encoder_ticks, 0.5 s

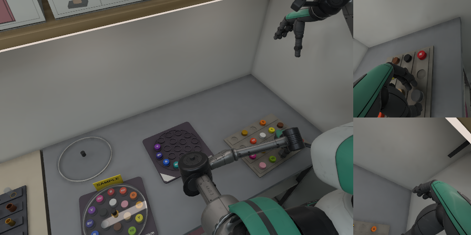R joints 104 22 -42 80 51 -114 36, 570 -133 424, 0 0 -100, 100 0 0, 96, tips 15 -12 123, 21 106 124, 4 106 125, -13 107 122, -28 104 102. L joints 73 12 -84 108 37 -76 54, 399 -151 38, 0 0 -100, -77 64 0, 33, tips 14 -23 124, 24 -71 125, 7 -71 125, -10 -40 66, -22 -39 60. Torso joints 224. Base. Camera -14 377 821, 66 -14 -73, -24 -97 -3
3230,2295,1574,2954,2631,748,2462,96,15,-12,123,21,106,124,4,106,125,-13,107,122,-28,104,102,2881,2187,1097,3280,2467,1185,2668,33,14,-23,124,24,-71,125,7,-71,125,-10,-40,66,-22,-39,60,224,0,0,2048

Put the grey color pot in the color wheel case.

3230,2295,1573,2954,2631,748,2462,96,15,-12,123,21,106,124,4,106,125,-13,107,122,-28,104,102,2870,2189,1089,3272,2454,1198,2667,22,15,-29,124,24,-64,125,7,-65,125,-10,-40,66,-22,-39,60,224,0,0,2048
